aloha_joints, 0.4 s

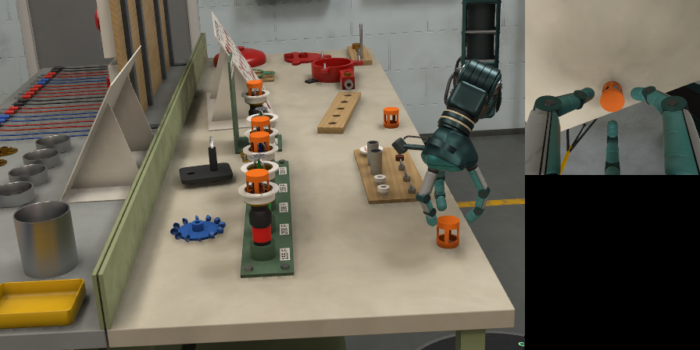R joints -81 -5 123 -25 -85 -145, 175 293 65, 0 0 -100, -77 -64 0, 63, tips 0 -40 152, 35 20 153, -35 20 153. Torso joints 696. Base. Camera 346 1665 668, 11 -93 -35, -99 -9 -7
[-1.408, -0.094, 2.140, -0.434, -1.489, -2.524, 0.43, 0.000, -0.040, 0.152, 0.035, 0.020, 0.153, -0.035, 0.020, 0.153, 0.696, 0.000, 0.000, 0.000]

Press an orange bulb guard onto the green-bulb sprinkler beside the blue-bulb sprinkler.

[-1.408, -0.110, 2.098, -0.437, -1.435, -2.499, 0.35, 0.000, -0.034, 0.152, 0.028, 0.016, 0.153, -0.028, 0.016, 0.152, 0.696, 0.000, 0.000, 0.000]
